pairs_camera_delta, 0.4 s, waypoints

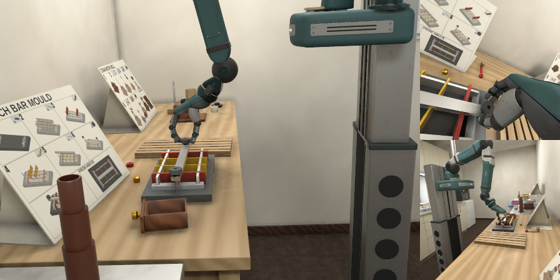R -75 -4 1298, -4 100 8, -91 -7 40, 34, tips 15 22 124, 23 71 125, 6 71 125. Base. Camera 412, -5 -96 -26

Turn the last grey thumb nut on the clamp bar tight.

position x=+3 y=+0 z=+2 rotation rx=+14.2 ry=-20.5 rz=-9.5 grip=-1 thumb thumb_x=+0 thumb_y=+0 thumb_z=+0 index index_x=+0 index_y=+0 index_z=+0 middle middle_x=+0 middle_y=+0 middle_z=+0 | base forward=+0 left=+0 turn_left=+0.0
